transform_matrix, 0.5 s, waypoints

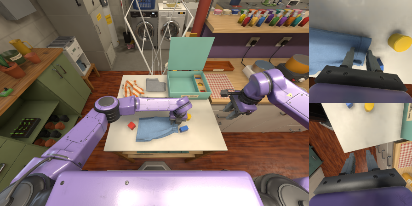R 373 -368 201, 0 0 -100, 100 -7 0, 34. L 404 -136 25, 0 0 -100, -7 -100 0, 37. Base. Head 0 55. Camera 122 0 651, 57 0 -82, 0 -100 0
right matrix: 0.067 0.998 0.004 0.373 0.998 -0.067 -0.004 -0.368 -0.004 0.004 -1.000 0.201; gripper: 0.034
left matrix: 0.997 -0.072 0.001 0.404 -0.072 -0.997 0.004 -0.136 0.001 -0.004 -1.000 0.025; gripper: 0.037
base: 0.000 0.000 0.000
head: -0.001 0.959

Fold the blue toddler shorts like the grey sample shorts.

right matrix: 0.067 0.998 0.003 0.373 0.998 -0.067 -0.003 -0.368 -0.003 0.004 -1.000 0.201
left matrix: 0.997 -0.072 0.001 0.404 -0.072 -0.997 0.004 -0.136 0.000 -0.004 -1.000 0.013; gripper: 0.036
head: 0.001 0.959
